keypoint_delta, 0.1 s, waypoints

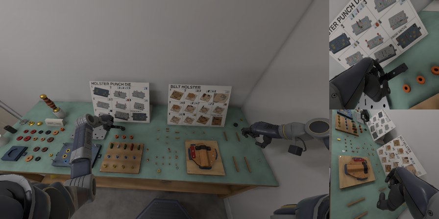R 412 538 281, 0 100 0, -67 0 74, 20, tips 17 22 107, 17 71 108, 6 43 74, -9 40 66, -21 39 59. L -365 698 471, 2 100 0, -9 0 -100, 7, tips 18 -31 106, 18 -61 108, 7 -44 68, -10 -41 60, -21 -40 55. Base. Head 3 48. Camera 769, 0 74 67, 100 0 0

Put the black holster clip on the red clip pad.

R500500501502500495496500502t500500500i500501500m500500499r500500500l500500500 L586502483494500504504500492t500498498i501504498m500500500r500500500l501500500 B500499500 E501500
